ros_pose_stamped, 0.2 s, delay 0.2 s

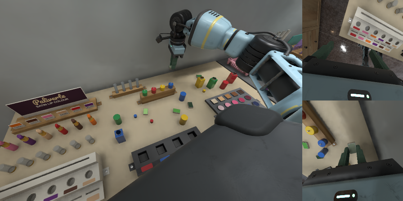R 605 -436 894, 2 1 -100, 91 -42 1, 21. L 335 370 978, 0 0 -100, 0 -100 0, 110. Base. Head -32 50. Camera 197 -41 1254, 54 -34 -77, -53 -85 0
right_pose: {position: {x: 0.6049, y: -0.4359, z: 0.8940}, orientation: {x: 0.843, y: 0.538, z: 0.010, w: 0.002}}
right_gripper: {position: 0.0215}
left_pose: {position: {x: 0.3351, y: 0.3697, z: 0.9777}, orientation: {x: 1.000, y: 0.001, z: 0.000, w: 0.000}}
left_gripper: {position: 0.1100}
base: {forward: 0.0000, left: 0.0000, turn_left: 0.000}
head: {pan: -0.559, tilt: 0.872}

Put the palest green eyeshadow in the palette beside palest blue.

right_pose: {position: {x: 0.5081, y: -0.4510, z: 0.8834}, orientation: {x: 0.827, y: 0.562, z: 0.009, w: -0.002}}
right_gripper: {position: 0.0193}
left_pose: {position: {x: 0.3349, y: 0.3695, z: 0.9780}, orientation: {x: 1.000, y: 0.001, z: 0.000, w: 0.000}}
